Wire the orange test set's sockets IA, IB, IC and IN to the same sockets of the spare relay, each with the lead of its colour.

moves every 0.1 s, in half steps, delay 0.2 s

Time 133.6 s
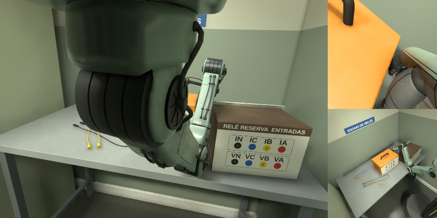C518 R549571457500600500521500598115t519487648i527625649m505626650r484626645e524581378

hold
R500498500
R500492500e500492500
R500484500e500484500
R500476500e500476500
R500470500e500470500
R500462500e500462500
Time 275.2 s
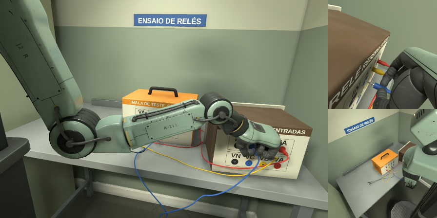C518 R578577379526592528597476489000t524543628i525566630m508554575r486552566e450548352

R500500508
R500500508
hold
Rt501512494i502489494m500500501r500499501
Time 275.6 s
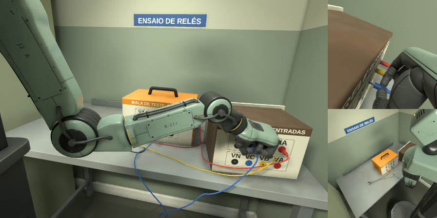C518 R578577381526593528597476489000t524543628i525566630m508554575r486552566e450548352

Rt502515492i503487492
Rt502517491i503485491
R500500502t502520488i504481488
R500500508t503523487i505479486
R501500514t503524486i505478485
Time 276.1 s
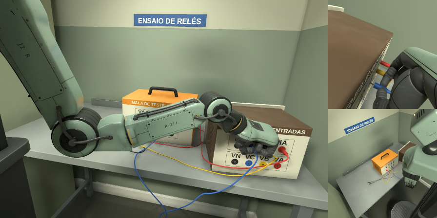C518 R578577381526592528597476489000t524543628i525566630m508554576r486551567e450548352

R501500516
R501500518
R501500520
R503500522
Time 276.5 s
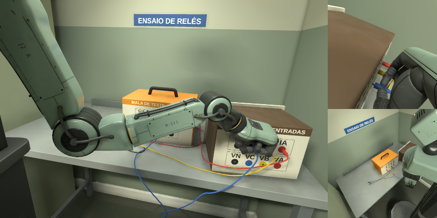C518 R579577383526593528597476489000t523543628i525566631m508554576r486551567e451548353

hold
hold
R501500520
R503500524
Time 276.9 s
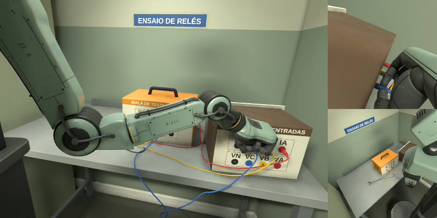C518 R579577384526593528596476488000t522544628i525566631m508554576r486551567e451548353

R503500524
hold
hold
R500500508t503512494i503488493
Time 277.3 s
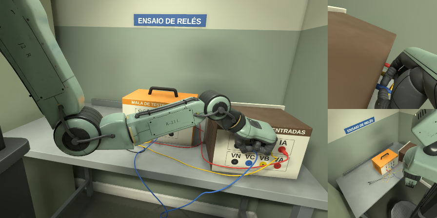C518 R579577384526592528596477488000t521544628i525566631m508554576r486551567e451548354

R500500494t501500500i500499500
R495492490t500499500i499500500
R491480487i497500500
R491472477t499499499i499501499
